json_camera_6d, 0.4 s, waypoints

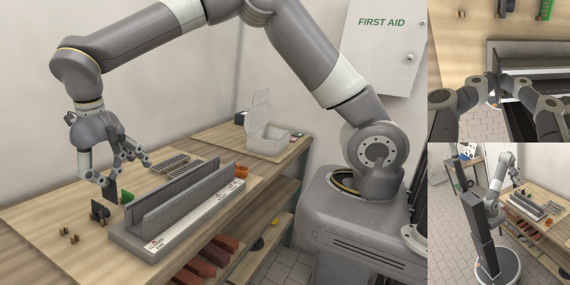R -260 86 685, 3 87 49, 55 -42 72, 0, tips 0 -13 175, 30 99 174, 0 8 177, -30 100 173. Base. Camera 542, 7 -94 -35
{"arm": {"position": [-0.260, 0.086, 0.685], "rotation": [-0.832, -0.251, 0.496, 0.555, -0.416, 0.720], "gripper": 0.000, "thumb": [0.000, -0.013, 0.175], "index": [0.030, 0.099, 0.174], "middle": [0.000, 0.008, 0.177], "ring": [-0.030, 0.100, 0.173]}, "base": [0.000, 0.000, 0.000]}

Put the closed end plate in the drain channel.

{"arm": {"position": [-0.190, 0.091, 0.683], "rotation": [-0.832, -0.242, 0.499, 0.554, -0.412, 0.723], "gripper": 0.000, "thumb": [0.000, -0.001, 0.170], "index": [0.030, 0.094, 0.176], "middle": [0.000, -0.012, 0.167], "ring": [-0.030, 0.095, 0.176]}, "base": [0.000, 0.000, 0.000]}
